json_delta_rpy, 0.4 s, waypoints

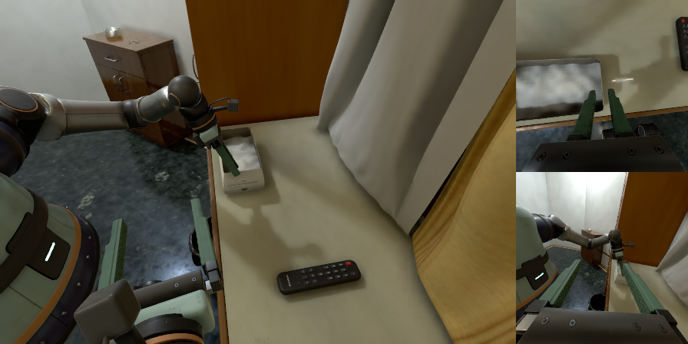R 361 -86 288, -12 99 -8, 99 13 4, 80. L 474 232 85, 40 -14 -91, 0 -99 15, 23. Camera 444 -310 541, 13 74 -66, 98 -18 -2

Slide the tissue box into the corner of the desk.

{"right": {"position": {"x": 0.0, "y": 0.0, "z": 0.1}}, "left": {"position": {"x": 7.3, "y": -2.8, "z": -21.2}, "rotation": {"roll": 0.0, "pitch": -0.1, "yaw": 0.2}, "grip": 0.28}}
